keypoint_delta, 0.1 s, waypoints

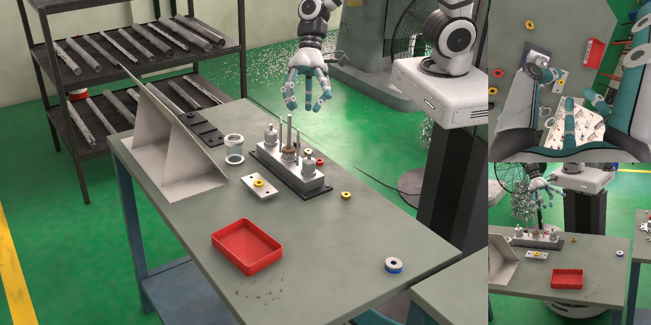R 138 608 1231, -14 81 -56, -98 -18 -1, 49, tips 0 -33 147, 113 -37 129, 19 26 146, -19 26 147, -113 -36 129. Base. Camera 857, -2 54 84, 100 3 0

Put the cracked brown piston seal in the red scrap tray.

R472507558503498496494495497t500500500i499500500m499500500r500500500l500500500 B500501500
